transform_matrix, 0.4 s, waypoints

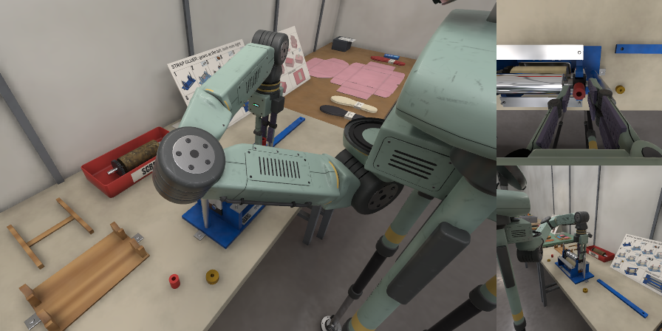R 518 -69 962, 0 0 -100, -1 -100 0, 30. Base. Camera 195 463 1385, 44 -62 -65, -81 -59 3
matrix: 1.000 -0.012 0.000 0.518 -0.012 -1.000 0.003 -0.069 0.000 -0.003 -1.000 0.962; gripper: 0.030
base: 0.000 0.000 0.000

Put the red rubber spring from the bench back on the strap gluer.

matrix: 1.000 -0.012 -0.001 0.508 -0.012 -1.000 0.004 -0.024 -0.001 -0.004 -1.000 1.011; gripper: 0.038
